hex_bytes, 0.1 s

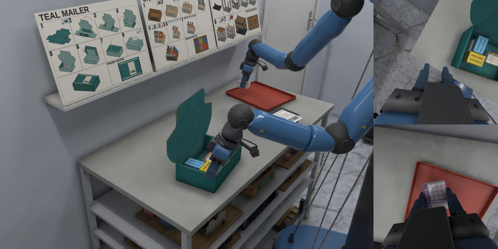R 323 772 1897, -19 98 8, 37 0 93, 50. L 81 685 945, -33 94 12, 34 0 94, 34. Base. Camera 840, 0 48 88, 100 0 0

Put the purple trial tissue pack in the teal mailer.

80072875E7F280581C919800800800800800800A46800800800
